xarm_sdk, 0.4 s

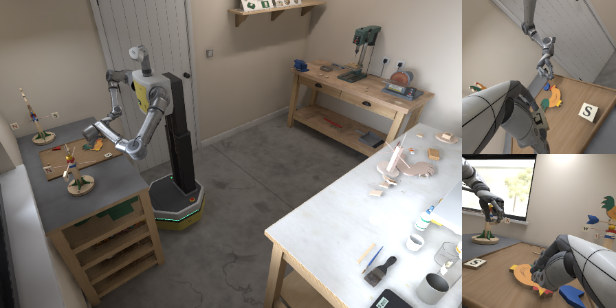R 402 -247 936, 40 50 -77, 89 -1 46, 0, tips 18 45 134, 26 55 136, 7 53 135, -11 45 65. L 529 -8 1016, 17 -27 -95, 27 94 -22, 24, tips 15 -23 122, 17 -77 123, 7 -48 68, -11 -46 60. Base. Camera 750 1804 2081, -50 -63 -59, -78 62 0
right.set_servo_cartesian([401.7, -247.2, 936.2, 149.0, -26.8, 104.5])
right.set_gripper_position(0)
right.move_thumb(17.7, 45.2, 133.5)
right.move_index(26.1, 55.2, 135.5)
right.move_middle(6.9, 53.3, 134.5)
right.move_ring(-11.1, 44.8, 64.8)
left.set_servo_cartesian([528.6, -8.4, 1015.8, -167.0, 13.5, 167.0])
left.set_gripper_position(196)
left.move_thumb(15.1, -22.5, 122.1)
left.move_index(17.3, -77.1, 123.5)
left.move_middle(6.6, -48.3, 67.6)
left.move_ring(-10.8, -46.2, 60.1)
base.move(0.0, 0.0, 0.0)

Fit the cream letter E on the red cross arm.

right.set_servo_cartesian([401.9, -247.1, 936.2, 149.0, -26.7, 104.5])
right.move_thumb(17.7, 47.0, 133.5)
right.move_index(25.2, 52.3, 134.5)
right.move_middle(6.9, 53.0, 134.4)
right.move_ring(-11.4, 44.6, 64.2)
left.set_servo_cartesian([564.2, 1.7, 1038.3, -162.6, 40.8, 167.6])
left.set_gripper_position(74)
left.move_thumb(16.1, -34.2, 119.7)
left.move_index(19.1, -65.1, 120.0)
left.move_middle(6.6, -48.3, 67.5)
left.move_ring(-10.8, -45.5, 60.2)
